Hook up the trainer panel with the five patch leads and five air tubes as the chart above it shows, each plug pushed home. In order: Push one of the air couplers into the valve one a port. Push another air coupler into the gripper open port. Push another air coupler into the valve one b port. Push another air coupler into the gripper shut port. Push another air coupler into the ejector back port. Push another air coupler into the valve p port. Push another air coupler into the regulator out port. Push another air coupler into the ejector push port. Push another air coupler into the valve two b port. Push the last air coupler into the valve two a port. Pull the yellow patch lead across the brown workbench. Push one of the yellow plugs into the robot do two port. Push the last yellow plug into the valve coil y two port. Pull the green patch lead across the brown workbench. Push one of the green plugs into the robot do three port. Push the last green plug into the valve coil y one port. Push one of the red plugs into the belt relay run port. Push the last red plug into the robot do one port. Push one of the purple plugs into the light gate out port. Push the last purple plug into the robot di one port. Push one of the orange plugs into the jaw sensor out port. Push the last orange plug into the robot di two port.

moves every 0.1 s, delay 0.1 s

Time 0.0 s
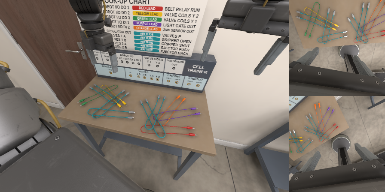C544 R553537316500600500584500446110e563469243 L459561355500600500584500447110e409480315 E532544

hold
B500500502
B500500508
B500500517
B500500527
L498500500 B500500536
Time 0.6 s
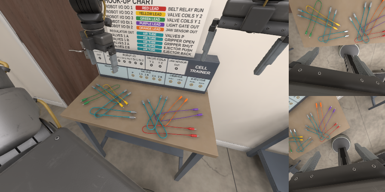C544 R553537316500600500584500446110e563469243 L459561355500600500584500446110e410480316 E532544

B500500544
R498500500 B500500551
L499500499 B500500558
B500500565
B500500570
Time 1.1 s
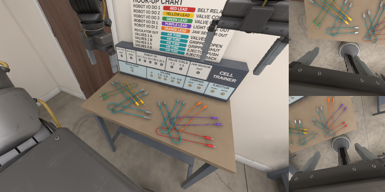C544 R552537316500600500584500446110e563469242 L459561355500600500584500446110e411480317 E532544

R499499500 B500500576
B500500580
B500500583
L499499499 B500500585
B500500587
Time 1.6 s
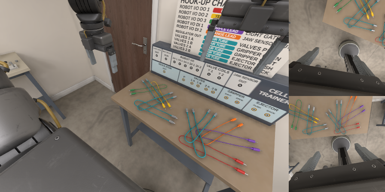C544 R552537316500600500584500446110e564469241 L459561355500600500584500446110e412480318 E532544

B500500587
B500500587
B500500586
B500500584
B500500580
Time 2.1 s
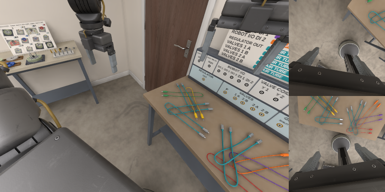C544 R552537316500600500584500446110e564469241 L459561355500600500584500446110e411480317 E532544

B500500577
B500500572
L501500500 B500500565
B500500559
B500500553
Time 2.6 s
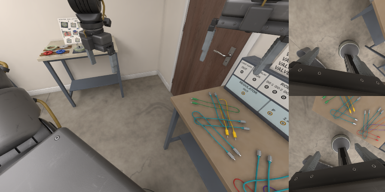C544 R552537316500600500584500446110e564469242 L459561355500600500584500446110e411480317 E532544

B500500546
R501500499 B500500538
B500500528
R502500499 L502500500 B500500519
B500500510
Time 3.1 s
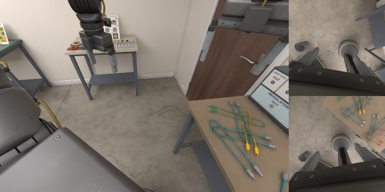C544 R553537316500600500584500446110e563469243 L459561355500600500584500446110e410480316 E532544

B503500504
L502499500 B514500500
B529500500
B543500500
B553500500
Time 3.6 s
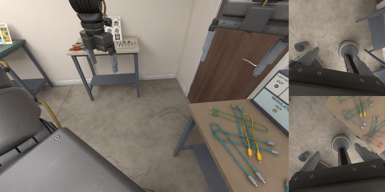C544 R553536316500600501584500446110e563469243 L460561355500600501584500446110e409480315 E532544

B560500499
B562500500
B559500500
B552500500
L498499497 B542500500
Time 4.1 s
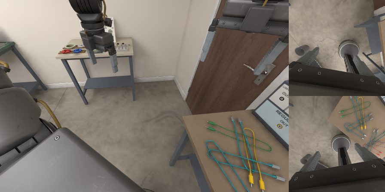C544 R553537315500600500584500446110e561469240 L459561355500600500584500446110e407480312 E532544

B528500500
hold
B502500495
B499500486
R499498496 B500500474
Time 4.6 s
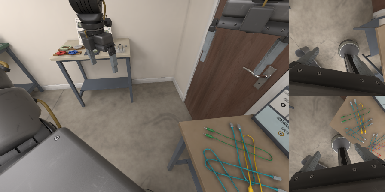C544 R553537316500600500584500446110e563469244 L459561355500600500584500447110e409480315 E532544

R504501501 B500500462
L505501504 B500500452
B500500443
L502499498 B500500435
B500500428
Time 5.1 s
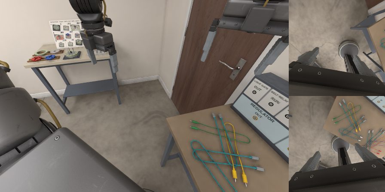C544 R553537315500600500584500446110e562469244 L459561355500600500584500447110e407480312 E532544

R501499498 B499500424
L501500501 B500500419
B500500416
B500500414
B500500416
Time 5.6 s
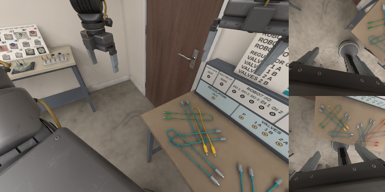C544 R553537315500600500584500446110e563469245 L460561355500600500584500446110e407480312 E532544

B500500419
B500500422
B500500427
B500500434
B500500441
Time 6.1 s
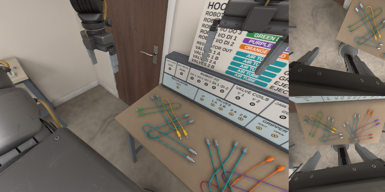C544 R553537315500600500584500446110e563469245 L460561355500600500584500446110e407480313 E532544

R499500499 B500500449
L499500499 B500500459
B500500470
R498500500 L498500500 B500500481
R498500501 L498500500
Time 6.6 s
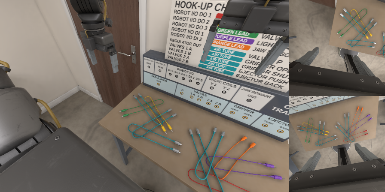C544 R553537315500600500584500446110e563469244 L460561355500600500584500446110e408480315 E532544

R498500501
L498500499
hold
hold
hold
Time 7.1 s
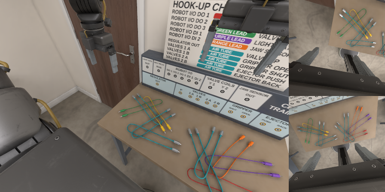C544 R553537316500600500584500446110e563469243 L459561355500600500584500446110e409480315 E532544

hold
R500497500 L500497500
R500492500e500492500 L500492500e500492500
R500485500e500484500 L500485500e500485500
R500479499e501478500 L500479499e500478501
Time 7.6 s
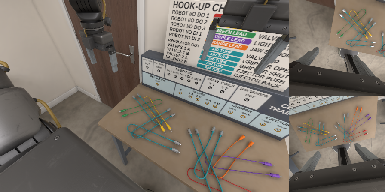C544 R553536316500600500584500446110e563470243 L459561355500600500584500446110e409481315 E532544

R500474499e499476500 L500474499e500476499
R500471499e498475499 L500471499e501474498
R500471500e497475499 L500471500e501474498
R500474500e499476500 L500474500e501475499
R500476500e500476500 L500476500e500476500
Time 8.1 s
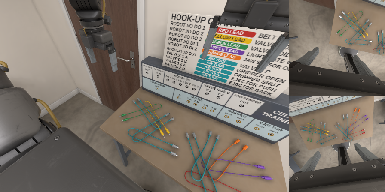C544 R553535316500600500584500446110e562470243 L459559355500600500584500446110e409480314 E532544

R500477500e500476500 L500476500e500476500
R500476500e500476500 L500475500e500476500
R500477500e500477500 L500477500e500477500
R500476499e500477500 L500477500e500477500
R500478499e501477500 L500478500e500477501
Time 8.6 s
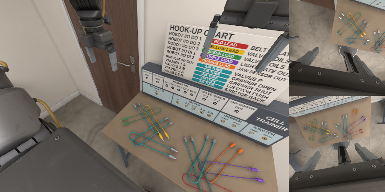C544 R553535316500600500584500446110e562470243 L459559355500600500584500446110e409480314 E532544

R500477500e501476500 L501477500e500477501
R501477500e500476500 L501476500e500476500
R501476500e500476500 L500477500e500476500
R500476500e500476500 L500475499e500476499
R500476500e500476500 L500476499e500476500
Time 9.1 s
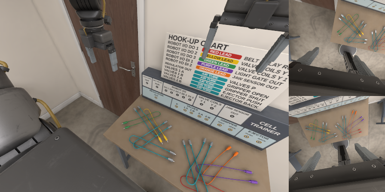C544 R553535315500600500584500446110e562470243 L459560355500600500584500446110e409480314 E532544

R500477500e500477500 L500476499e500477500
R500478499e501477500 L500479500e500478501
R500482500e503478501 L500482500e499480503
R500488500e504483502 L500488500e499485503
hold
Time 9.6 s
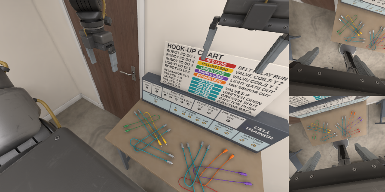C544 R553536316500600500584500446110e562470243 L459560355500600500584500447110e409481315 E532544

hold
hold
hold
hold
E497500
E479497
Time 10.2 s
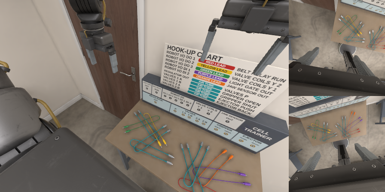C544 R553537316500600500584500446110e563469243 L459561355500600500584500447110e409480315 E532544

E449493
E417489
E396487
E395487
E416489
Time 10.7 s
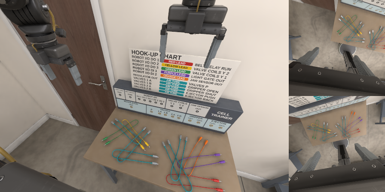C542 R522538327500600500597500476110e555470263 L421562334500600500597500477110e386481281 E514542

hold
hold
hold
hold
hold
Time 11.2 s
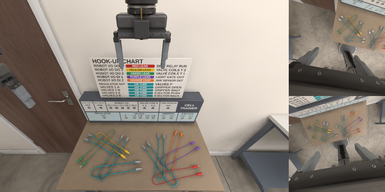C540 R498539330500600500600500500110e546471274 L398563313500600500600500500110e377482252 E500540

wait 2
R496514502495505506460
R492529504489510512460
R489540507483516518460
R488542508480519520460
R487540506477522521460
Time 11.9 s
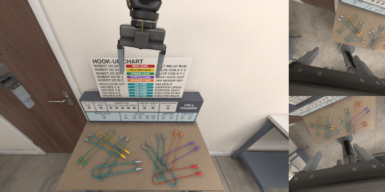C540 R496547331487599489599511488093e555477287 L398563313500600500600500500110e377482253 E500540

R487536503475524521460
R488531501472527521466
R490526502470529520500
R494522505468531518500
R499519509466531517500
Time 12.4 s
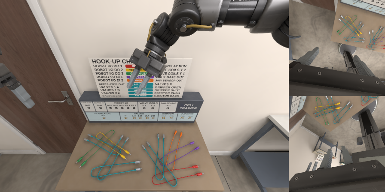C540 R489564332447578465577527442030e581507313 L398563313500600500600500500110e377482252 E500540

R504516512465531516500
R509514514464530514500
R513512516463530513500
R517512517462529512500
R522513519462528511500
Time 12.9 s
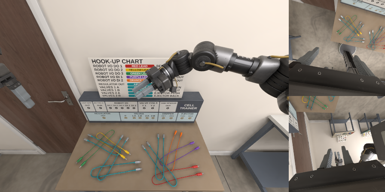C540 R491571338415540467534495406030e604545318 L398563313500600500600500500110e377482252 E500540

R526514521462526511500
R530516522461525510500
R532518522461524510500
R535520521461524510500
R538521520462523510500e529535464
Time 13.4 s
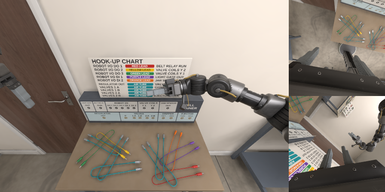C540 R504579348401511492500440420030e620573307 L398563313500600500600500500110e377482252 E500540

R540522518462523510500e527529463
R542524517461522510500e525524463
R543527515461521511500e523521463
R544528514462521512500e522516464
R543529512462521512500
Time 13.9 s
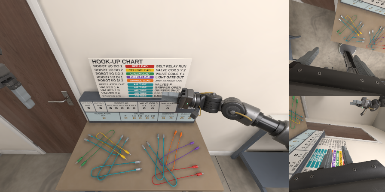C540 R523590357404501526492404474030e633587290 L398563313500600500600500500110e377482253 E500540

R543530509462521512500
R543531507462521513500
R543532505462521513500
R542532503463522513500
R541533501463523514500
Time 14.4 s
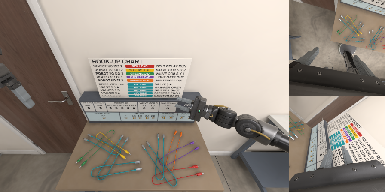C540 R544604361417508556514408535030e642591274 L398563313500600500600500500110e377482253 E500540

R539534498464524514500
R538535497464525514500
R538535495465526514500
R537535492466528514500e509489489
R538535489468530513500
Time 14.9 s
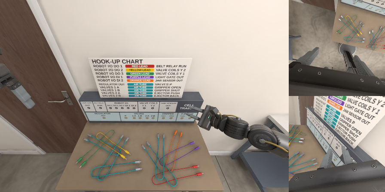C540 R562620360439531573553448566030e648588264 L398563313500600500600500500110e377482253 E500540

R539534487470531512500
R541533485473533511500
R545531482476535509500 L500500500
R546527479480534507500
R548523478483533505500
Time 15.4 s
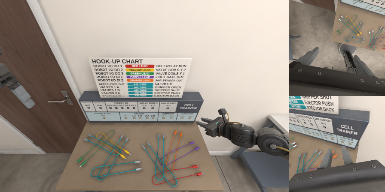C540 R582636354470558576590490543030e651584260 L398563313500600500600500500110e377482252 E500540

R546520477487531504500
R544516478491528502500
R539513478494524501500
R534510480495520500500
R521506487497513499500
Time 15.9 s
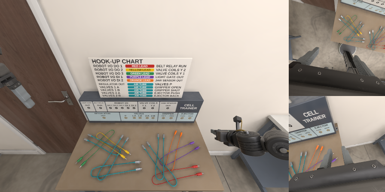C540 R603645343502571570600501496030e653579256 L398563313500600500600500500110e377482252 E500540

R510503494
hold
hold
hold
L500500500
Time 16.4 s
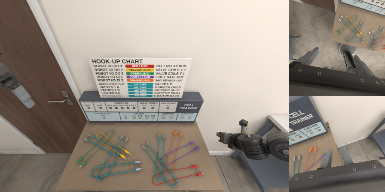C540 R609647340511573567599500485030e654579255 L398563313500600500600500500110e377482252 E500540

L498501501501500500500
L495504503502500499500
L490507505504500498500
L486510508506501498500
L482513510508501498500e475521494
L479517512510501498500e470527493
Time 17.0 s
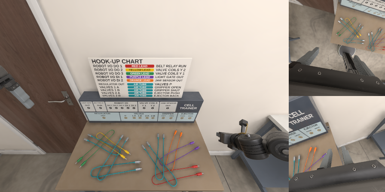C540 R608647340511573567599500485030e654579255 L395565315502600504600498499110e373484251 E500540

L476521513511500497500e467533491
L474525515512500497500e467537490
L473528516513500498500e466544490
L473532517514499498500e465550489
L474536517514499498500e466556489
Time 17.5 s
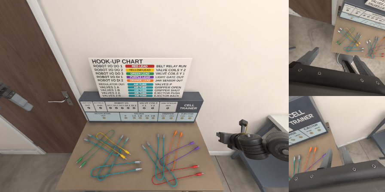C540 R609647340511573567599500485030e654579255 L384575321506597522600494498110e358501247 E500540

L476540517515498499500e468562489
L478543516515498500500e472568490
L481546516514497500500e476573491
R500500500 L485548515513496500500e482576493
L490550514512495501500
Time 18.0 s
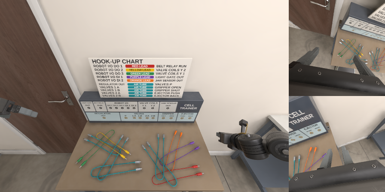C540 R609647340511573567599500485030e654579255 L373594329508589544600492499110e344530243 E500540

L496551513511495502500
L502551512510496502500e500580497
L507549511509496502500e506582498
L513547510508495502500e512582500
L516544509507495503500e517571502
